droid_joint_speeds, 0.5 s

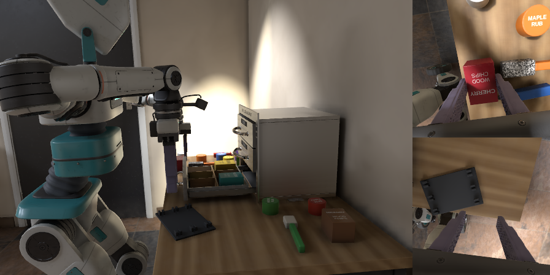R joints 127 79 -121 130 -81 91 50, 329 -331 159, 0 0 -100, -2 -100 0, 63. L joints 62 71 -73 128 -103 88 -35, 341 290 52, 0 0 -100, 100 -1 0, 55. Torso joints 290. Base. Camera 354 -1058 417, 9 98 -20, 99 -10 -4

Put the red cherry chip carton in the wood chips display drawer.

[0.00, 0.00, 0.00, 0.00, 0.00, 0.00, 0.00, 0.51, 0.06, -0.02, 0.05, 0.03, 0.06, 0.08, 0.07, 0.60, 0.000, 0.000, 0.000, 0.000]
